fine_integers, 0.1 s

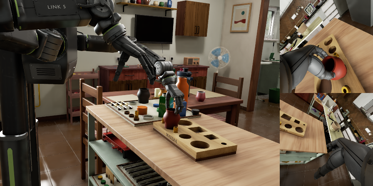R 361 -421 318, 0 0 -100, 98 -18 0, 81, tips 13 -10 103, 18 89 104, 3 90 105, -11 90 102, -24 88 86. L 570 -50 121, -2 0 -100, -50 87 1, 48, tips 13 -7 105, 20 -68 105, 5 -67 105, -9 -35 47, -18 -35 43. Base. Camera 307 -1086 426, 11 97 -21, 99 -10 4
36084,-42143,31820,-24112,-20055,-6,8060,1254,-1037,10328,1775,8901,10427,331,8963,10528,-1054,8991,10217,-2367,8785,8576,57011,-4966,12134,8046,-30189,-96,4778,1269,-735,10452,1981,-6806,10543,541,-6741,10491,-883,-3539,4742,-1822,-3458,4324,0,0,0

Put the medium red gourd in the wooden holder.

36087,-42141,31820,-24119,-20062,-2,8060,1252,-1034,10329,1776,8898,10428,330,8961,10528,-1056,8989,10218,-2367,8783,8577,57037,-4968,11355,8047,-30192,-95,3336,1379,-2871,10223,1884,-5631,10430,523,-5760,10236,-901,-3556,4723,-1785,-3459,4315,0,0,0
